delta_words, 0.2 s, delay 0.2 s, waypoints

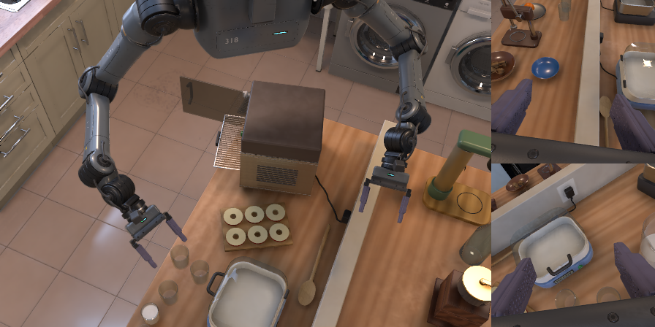R -172 1231 601, 62 56 -55, -72 13 -68, 94. L 407 1177 695, -25 56 -79, -91 14 38, 94. Base. Camera 1534, 2 81 59, 100 -3 0

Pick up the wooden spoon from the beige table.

R right 0 L left 4 down 7 away 2 close 40 B501501495
